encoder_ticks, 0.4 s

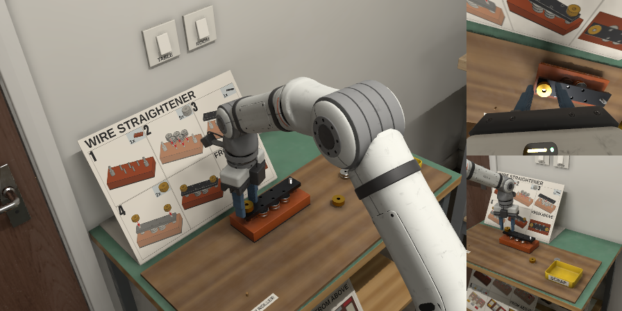R joints 32 42 78 0 60 150, 598 -338 83, 1 0 -100, -4 -100 0, 44. Torso joints 436. Camera 147 405 825, 44 -69 -57, -88 -47 -10
2415,2524,2938,2050,2726,3757,44,436

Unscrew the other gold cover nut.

2415,2523,2937,2050,2728,3757,22,436
